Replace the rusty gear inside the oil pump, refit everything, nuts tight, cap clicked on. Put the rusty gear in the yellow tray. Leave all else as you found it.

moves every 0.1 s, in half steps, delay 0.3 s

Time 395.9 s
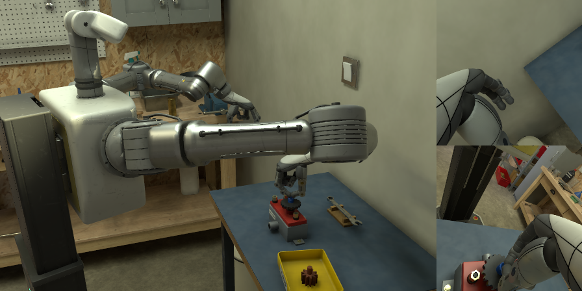C521 R546639514500600500406500533000t518543623i520556623m507547580r489543572e552563431 L517622606500600500404500473067t512491634i526408636m507408636r489456571e418580649

R503524497t502519492i503483490m500500497r500500497
R503524497t502519492m500500497r500500497
Rt502519493m500500497r500500497
Rt502519493m500500497r500501497
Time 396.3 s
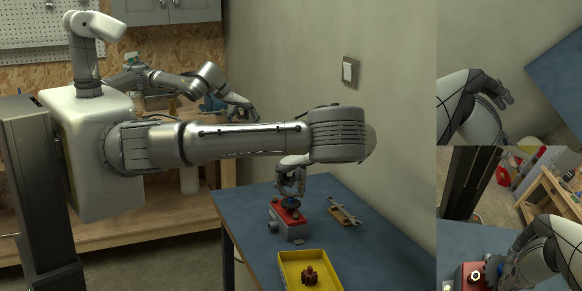C521 R546639515500600500406500533000t519543621i521554622m507547576r489543568e552563432 L517622606500600500404500473067t512491634i526408636m507408636r489456571e418580649

Rt502519493m500500497r500501497
Rt502519493
R503514497t501515495i502488494m499500500r500499500
R501504496t500506499i500498499m500501504r500499505
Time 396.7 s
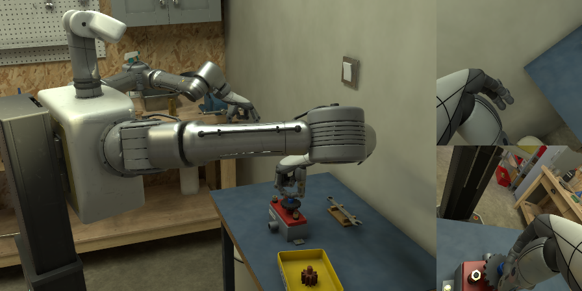C521 R546640515500600500406500533000t519543620i520553621m507547572r489544564e552563432 L517622606500600500404500473067t512491634i526408636m507408636r489456571e418580649

R501494496t500498501i499506502m500500505r500500507
R500486497t499497502i498507503r500500506
R497486497t499494501i499508502m500500502r500500504
R496490499t499492501i499509501m500500502
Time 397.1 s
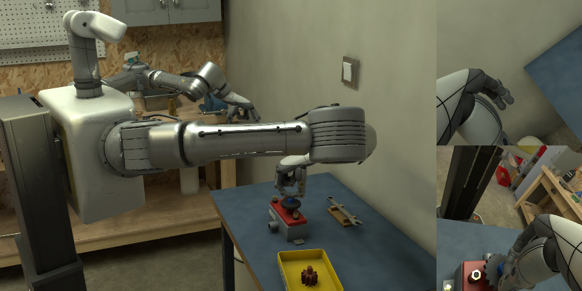C521 R546640514500600500406500533000t519543621i520554621m507547573r489543566e552563432 L517622606500600500404500473067t512491634i526408636m507408636r489456571e418580649

Rt499491500i499510500m500500502
Rm500500502
Rm500500502
Rm500500503
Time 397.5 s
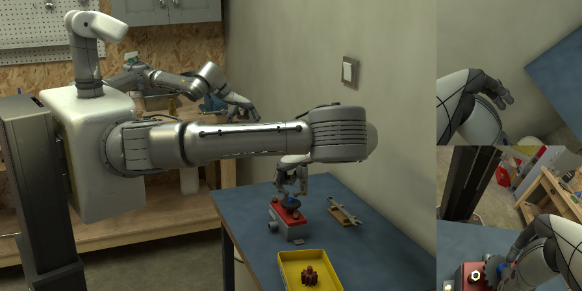C521 R546638514500600500406500533006t517535622i519567624m507547577r489543571e552562431 L517622606500600500404500472067t512491634i526408636m507408636r489456571e418580649

R498500499502500501500
R497502497503500505500
R497508497504500508500
R497516497502498510500
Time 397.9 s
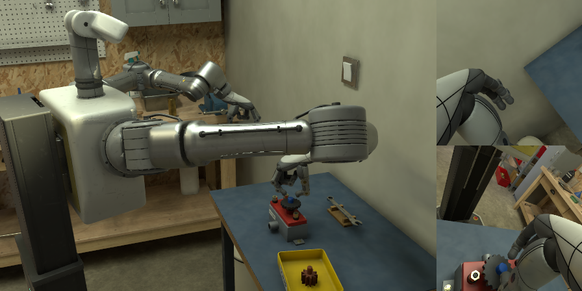C521 R547638514500600501406499533011t517532622i518571624m507547580r489543571e552562431 L517622606500600500404500473067t512491634i526408636m507408636r489456571e418580649

R498520499
R498518499500500503500t500501500i500499500
R497510500t501504500i501495500
Rt501505500
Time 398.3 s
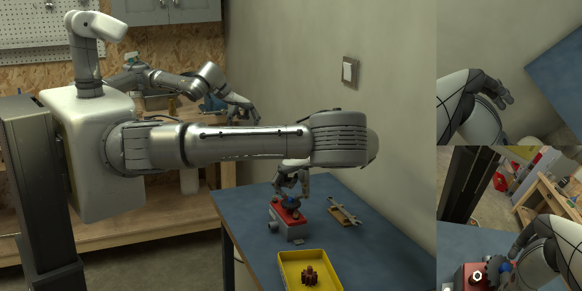C521 R546641514494600502406493532011t517532622i518571624m507547580r489543571e552566431 L517622606500600500404500473067t512491634i526408636m507408636r489456571e418580649

R497500500t501505500i500495500
Rt501505500i500495500
Rt500499500i500495500
Rt500503499i500497498m500500499
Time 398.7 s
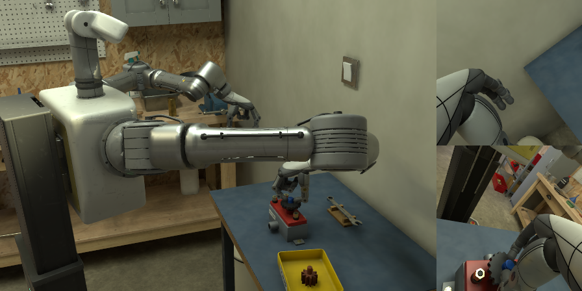C521 R546642514493600502406493532005t517536622i519566624m507547580r489543571e553567431 L517622606500600500404500473067t512491634i526408636m507408636r489456571e418580649

Rt501507498i501495497m500500497r500500497
Rt501510497i502492496m500500496
Rt501509497r500500497
Rt500509497i501491496m500500497r500500497
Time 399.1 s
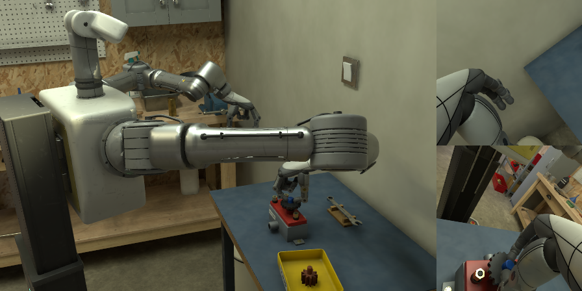C521 R546642514493600502406493532003t517536622i519564624m507547579r489543570e553567431 L517622606500600500404500473067t512491634i526408636m507408636r489456571e418580649

R497496500t501509497m500500497r500500497
R497492500t501509497m500500497r500500497
R498492499t501509497m500500497r500501497
R498492499
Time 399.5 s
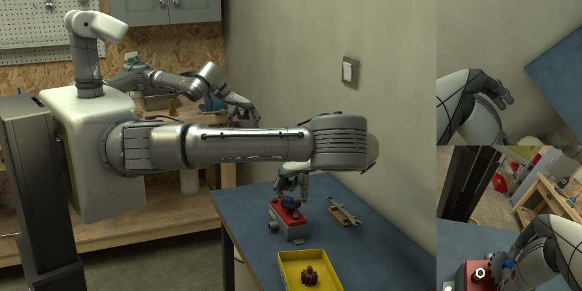C521 R546643514493600502406493532002t517537622i519564624m507547575r489543567e553567431 L517622606500600500404500473067t512491634i526408636m507408636r489456571e418580649

Rt501509497m500500497r500501497
hold
Rt501509497m500501497r500501498
hold
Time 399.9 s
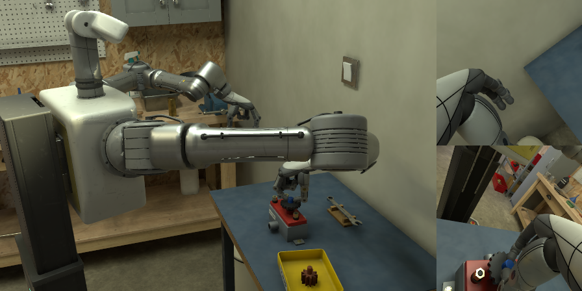C521 R546642514493600502406493532002t517537622i519564624m507547571r489545563e553566431 L517622606500600500404500473067t512491634i526408636m507408636r489456571e418580649

R497498500
Rt501509497m500501499r500501499
Rt501509497
Rt501509497
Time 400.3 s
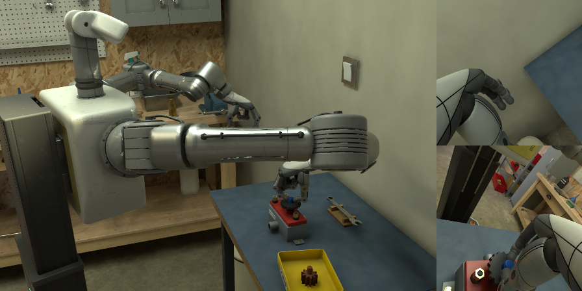C521 R546642514493600502406493532003t517537622i519564624m507548568r489545561e553566431 L517622606500600500404500473067t512491634i526408636m507408636r489456571e418580649

R497498500t501509497
Rt501509497
Rt501509497
Rt500509497
Rt500508497i501492496
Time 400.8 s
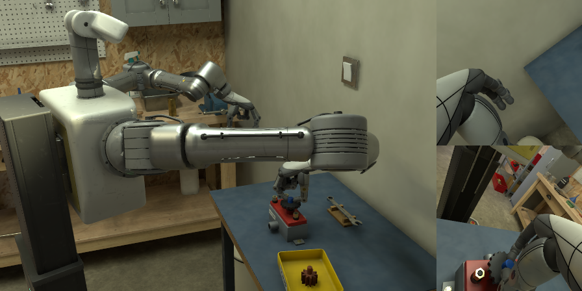C521 R546642514493600502406493532003t517537622i519564624m507549568r489546560e553567431 L517622606500600500404500473067t512491634i526408636m507408636r489456571e418580649

R497494500t500504499i501496499
R497492500t500499500i500500501
Ri500501500
hold
Rt500500499i500501499
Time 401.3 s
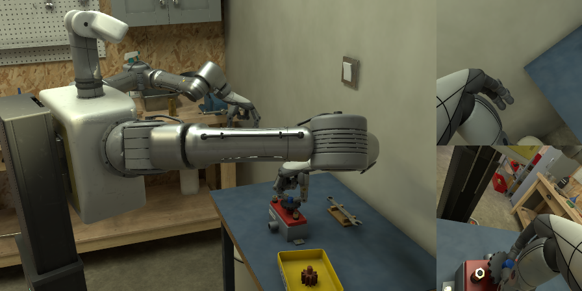C521 R546642514493600502406493532003t517537622i519564624m507549568r489546560e553567431 L517622606500600500404500473067t512491634i526408636m507408636r489456571e418580649

R498496499i500500499
R498490499t500497499i500503499
R496478499t499493500i499506500m500499505r500498504
R496460499t499491500i499509500m500498508r500499506
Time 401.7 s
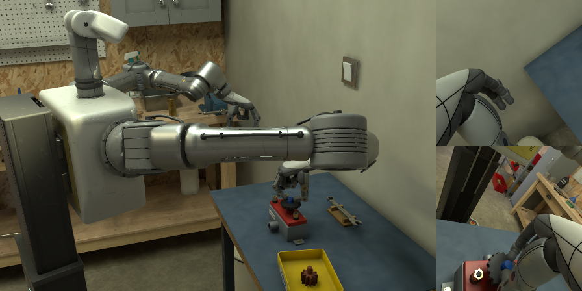C521 R546641514493600502406493532006t517535622i518566624m507549568r489546560e553566431 L517622606500600500404500473067t512491634i526408636m507408636r489456571e418580649

R496442502t498490501i498510500m500498508r500499507
R491430508500500497500t498490500i498510499m499500506r500499506
R484420518500500494500t498489504i499510503m499500504r500499505
R480420527498500493500t498491505i499510506m500500503r500499503
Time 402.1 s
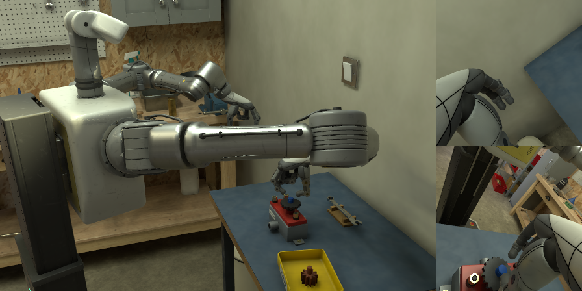C521 R546636514494600502406493532017t516528622i517574624m507547574r489545565e552564430 L517622606500600500404500473067t512491634i526408636m507408636r489456571e418580649

R476424532495500493500
R480440527497500495500r500500501
R484458518498500496500
R491478508t500499501
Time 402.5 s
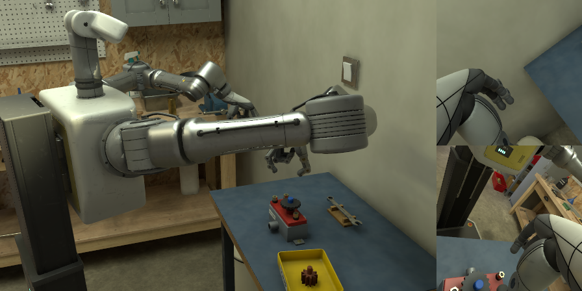C521 R543618519498600501406498533037t513514627i516588629m507547580r489543571e551555432 L517622606500600500404500473067t512491634i526408636m507408636r489456571e418580649

hold
hold
hold
hold
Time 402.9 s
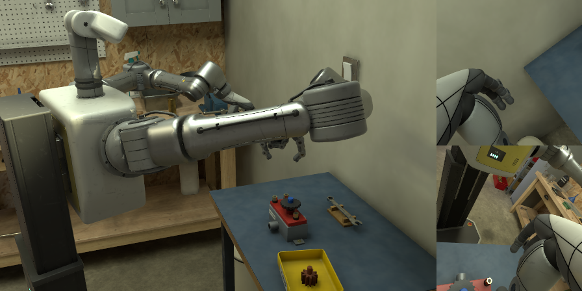C521 R541613522500600500405500533038t513513628i516589630m507547580r489544571e551552434 L517622606500600500404500473067t512491634i526408636m507408636r489456571e418580649

hold
hold
R497498497
hold
hold
R498500499
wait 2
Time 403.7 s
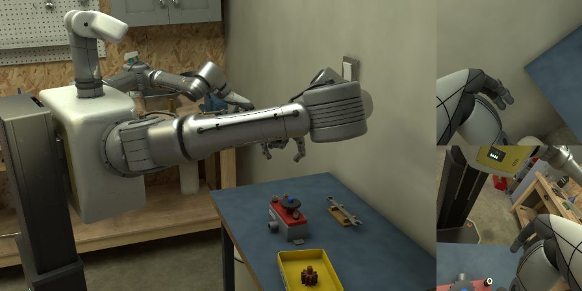C521 R541613521500600500405500533038t513513628i516589630m507547580r489544571e551553434 L517622606500600500404500473067t512491634i526408636m507408636r489456571e418580649

hold
hold
hold
hold
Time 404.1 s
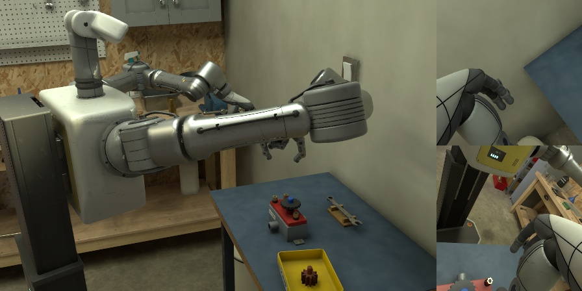C521 R541613521500600500405500533038t513513628i516589630m507547580r489544571e551553434 L517622606500600500404500473067t512491634i526408636m507408636r489456571e418580649

hold
hold
hold
hold
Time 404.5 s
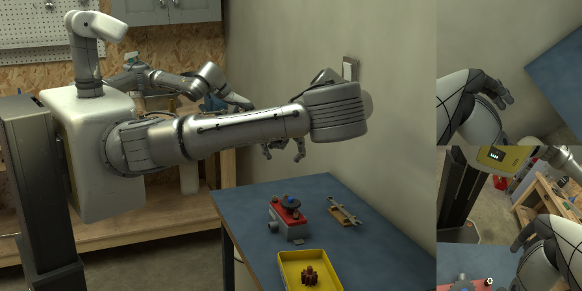C521 R541613521500600500405500533038t513513628i516589630m507547580r489544571e551553434 L517622606500600500404500473067t512491634i526408636m507408636r489456571e418580649

hold
hold
hold
hold
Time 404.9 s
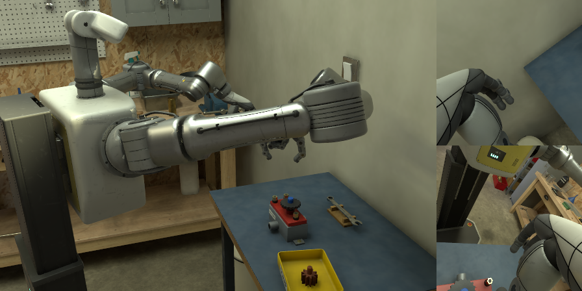C521 R541613521500600500405500533038t513513628i516589630m507547580r489544571e551553434 L517622606500600500404500473067t512491634i526408636m507408636r489456571e418580649

done
